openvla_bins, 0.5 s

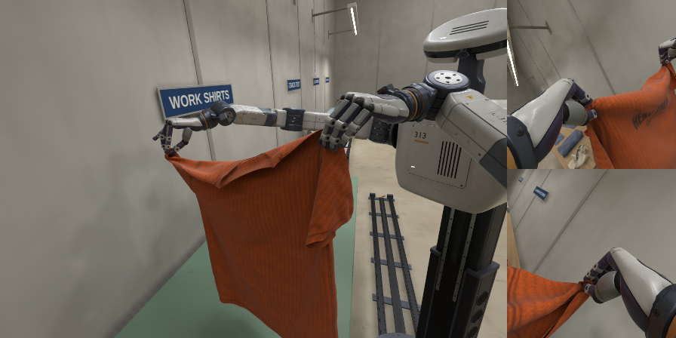R -273 -62 726, -49 87 1, -76 -42 -50, 0, tips 15 31 123, 21 45 124, 3 43 124, -12 47 121, -28 88 110. L 144 -55 449, -64 73 25, 74 50 45, 0, tips 14 -40 125, 22 -51 126, 5 -50 126, -12 -47 122, -27 -49 109. Base. Camera 795, -11 -94 -33

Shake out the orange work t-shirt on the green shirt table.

128 128 128 128 128 128 0 128 128 128 128 128 128 128 128 128 128 128 128 128 128 128 128 128 128 128 128 128 0 128 128 128 128 128 128 128 128 128 128 128 128 128 128 128 128 128 128
